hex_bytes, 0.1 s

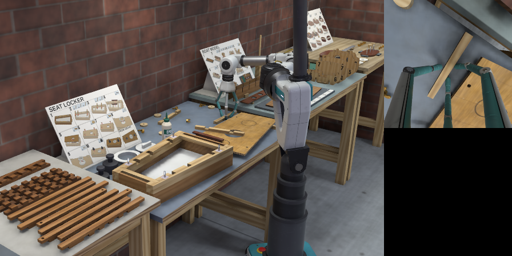R 195 955 2540, 0 100 0, 81 0 -59, 37, tips 0 -24 200, 22 13 200, -22 12 200. Base. Camera 971, 0 37 93, 100 -1 0

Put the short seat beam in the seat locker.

800800800800800800D848008198007EA7F68008167F3800800800800
